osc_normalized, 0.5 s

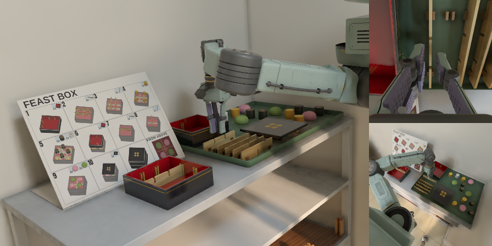R 647 98 69, 0 0 -100, -100 -1 0, 17. Base. Camera -222 1027 458, 71 -64 -28, -69 -72 -10

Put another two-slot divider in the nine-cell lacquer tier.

[0.000, 0.002, -0.082, 0.000, 0.000, 0.000, 0.72, 0.000, 0.000, 0.000]
